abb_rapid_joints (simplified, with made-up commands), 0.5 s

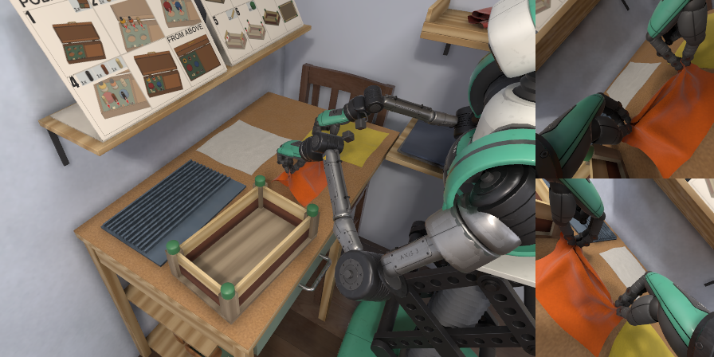R joints 7 40 -13 124 24 -67 20, 480 -223 894, 17 -3 -98, 97 21 16, 0, tips 15 37 125, 24 47 125, 6 50 126, -10 43 56, -22 42 51. L joints 37 13 -50 103 11 -71 26, 509 -54 894, 18 -3 -98, -86 47 -17, 0, tips 16 -45 124, 23 -58 124, 6 -53 125, -10 -43 56, -22 -42 51. Torso joints 286. Base. Camera 177 732 1585, 35 -67 -65, -89 -46 0
T_ROB_R: MoveAbsJ [6.7,40.5,-12.8,124.0,23.9,-66.9,20.0], v10, fine, tool0;
T_ROB_R: g_MoveTo 0.0;
T_ROB_R: Set_thumb [14.7,37.4,125.3];
T_ROB_R: Set_index [24.3,47.2,124.7];
T_ROB_R: Set_middle [6.5,49.9,126.5];
T_ROB_R: Set_ring [-9.7,43.2,55.6];
T_ROB_R: Set_little [-22.0,41.8,51.0];
T_ROB_L: MoveAbsJ [36.7,13.4,-50.0,102.6,10.5,-70.6,26.5], v10, fine, tool0;
T_ROB_L: g_MoveTo 0.0;
T_ROB_L: Set_thumb [16.3,-45.0,123.5];
T_ROB_L: Set_index [23.0,-58.0,123.7];
T_ROB_L: Set_middle [5.7,-52.6,125.4];
T_ROB_L: Set_ring [-10.1,-43.0,55.9];
T_ROB_L: Set_little [-21.8,-41.6,51.2];
Set_torso [285.8];
Set_base [0.0,0.0,0.0];

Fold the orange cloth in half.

T_ROB_R: MoveAbsJ [4.8,41.1,-10.4,129.3,19.6,-66.2,22.1], v80, fine, tool0;
T_ROB_R: Set_thumb [20.7,80.9,101.4];
T_ROB_R: Set_index [16.2,27.9,114.6];
T_ROB_R: Set_middle [3.8,28.3,112.7];
T_ROB_R: Set_ring [-9.8,43.5,55.5];
T_ROB_R: Set_little [-21.7,41.8,51.0];
T_ROB_L: MoveAbsJ [37.1,16.1,-50.5,108.7,8.1,-69.8,27.5], v80, fine, tool0;
T_ROB_L: Set_thumb [20.4,-80.7,100.9];
T_ROB_L: Set_index [20.8,-43.2,117.2];
T_ROB_L: Set_middle [4.5,-32.7,112.9];
T_ROB_L: Set_ring [-10.2,-43.3,55.8];
T_ROB_L: Set_little [-21.1,-40.8,51.9];
Set_base [-0.2,-0.2,0.0];
